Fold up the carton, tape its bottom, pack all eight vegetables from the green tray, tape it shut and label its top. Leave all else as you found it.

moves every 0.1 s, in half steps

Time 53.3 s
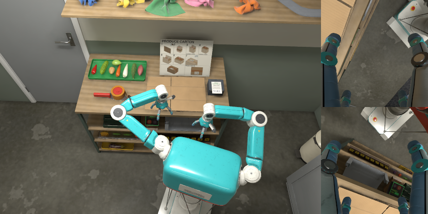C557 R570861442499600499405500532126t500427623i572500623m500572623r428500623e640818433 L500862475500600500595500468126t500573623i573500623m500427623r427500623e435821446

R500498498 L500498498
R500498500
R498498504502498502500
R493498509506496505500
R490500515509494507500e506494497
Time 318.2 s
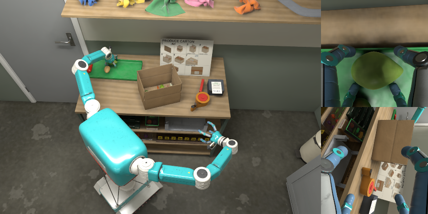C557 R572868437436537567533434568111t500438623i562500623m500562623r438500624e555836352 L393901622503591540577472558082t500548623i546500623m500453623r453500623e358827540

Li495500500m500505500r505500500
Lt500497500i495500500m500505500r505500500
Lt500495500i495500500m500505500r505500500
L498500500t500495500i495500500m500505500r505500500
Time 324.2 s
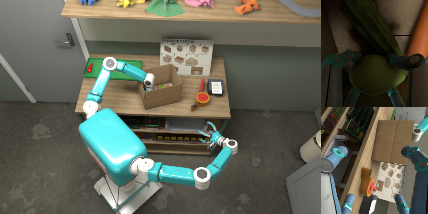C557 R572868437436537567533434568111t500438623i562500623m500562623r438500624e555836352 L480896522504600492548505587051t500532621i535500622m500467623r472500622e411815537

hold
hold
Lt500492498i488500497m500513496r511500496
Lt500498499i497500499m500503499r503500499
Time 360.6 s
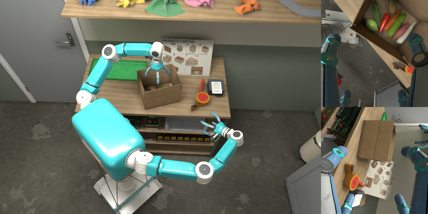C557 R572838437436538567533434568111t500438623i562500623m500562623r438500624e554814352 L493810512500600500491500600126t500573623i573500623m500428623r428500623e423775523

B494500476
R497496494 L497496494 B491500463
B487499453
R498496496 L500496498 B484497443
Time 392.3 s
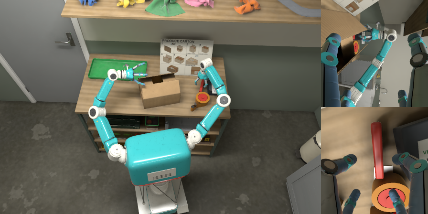C557 R580885554500600500547501412077t500455623i545500623m500545623r455500623e606854491 L469835533596521520500431572126t500573624i573500623m500428624r427500623e387871477

hold
hold
hold
R500498500
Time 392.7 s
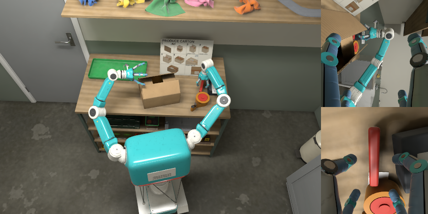C557 R582887555500600500552500414077t500455623i545500623m500545623r455500623e607855491 L469835533596521520500431572126t500573624i573500623m500428624r427500623e387871477

hold
R498506500498500496500t500505500i495500500m500495500r505500500
R492524499497500492500
R490536501497500490500t500505500i495500500m500495500r505500500e495502506
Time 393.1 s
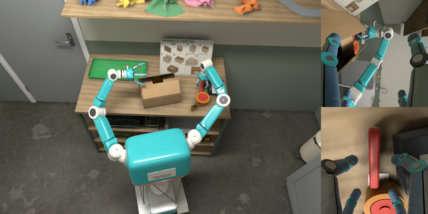C557 R581889555503600499552498414071t500458623i543500623m500543623r458500623e606856492 L469835533596521520500431572126t500573624i573500623m500428624r427500623e387871477

R492538501497500490500t500505500i495500500m500495500r505500500
R496534500499500492500t500505500i495500500m500495500r505500500
R500532498t500502500i498500500m500498500r502500500
R502530498t500510498i485500497m500485497r515500497
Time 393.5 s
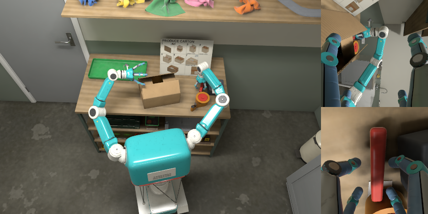C557 R580898556508600498552494415062t500463623i538500623m500538623r462500623e606857493 L469835533596521520500431572126t500573624i573500623m500428624r427500623e387871477

R502528498t500501500i498500500m500498500r502500500
R502520498t500509498i488500497m500488497r512500497
Rt500497501i505500501m500505501r495500501
R500498498m500504501
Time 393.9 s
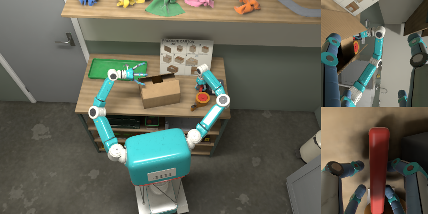C557 R580902556508600498551494415047t500469622i530500622m500529622r471500622e607858493 L469835533596521520500431572126t500573624i573500623m500428624r427500623e387871477

Rt500495501
hold
Rt500506500i495500500m500495500r504500500
Rt500506500i495500500m500495500
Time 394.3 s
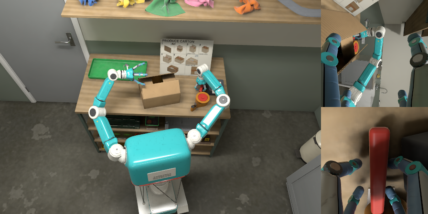C557 R580902556508600498552494415057t500465623i535500623m500535623r465500623e607858493 L469835533596521520500431572126t500573624i573500623m500428624r427500623e387871477

Ri495500500m500495500
Rt500506500i495500500m500495500r505500500
Rt500506500i495500500m500495500r504500500
Rt500506500i495500500m500495500r504500500
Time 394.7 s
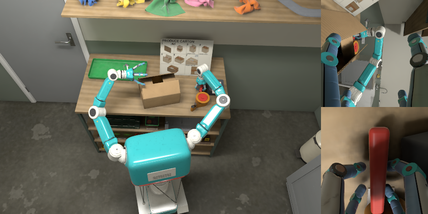C557 R580902556508600498552494415041t500474623i529500623m500529623r471500623e607858493 L469835533596521520500431572126t500573624i573500623m500428624r427500623e387871477

Rt500506500i495500500m500501500r504500500
Rt500506500i495500500m500502500r504500500
Rt500506500i495500500m500502500r504500500
Rt500500499i500500499r504500501
